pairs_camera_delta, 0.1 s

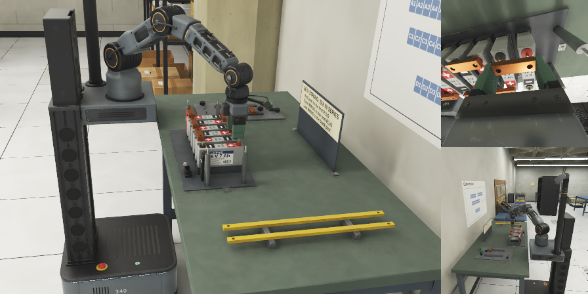R 49 -57 1531, -4 90 43, 20 43 -88, 69. Base. Camera 739, 4 -90 -42

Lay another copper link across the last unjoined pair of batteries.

position x=+0 y=+3 z=+0 rotation rx=-0.1 ry=+0.0 rz=-0.1 grip=-10 | base forward=+0 left=+0 turn_left=+0.0
